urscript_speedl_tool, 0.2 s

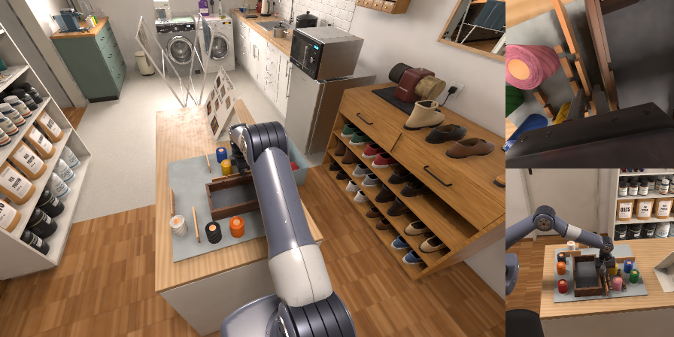R -51 701 672, 0 100 -1, 30 0 -96, 19. Base. Camera 749, 0 70 71, 100 0 0

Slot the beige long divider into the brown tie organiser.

speedl(in_tool([0.004, 0.001, 0.035, 0.00, 0.00, 0.00]), a=5)
rq_move(211)
set_base([0.000, 0.000, 0.00])
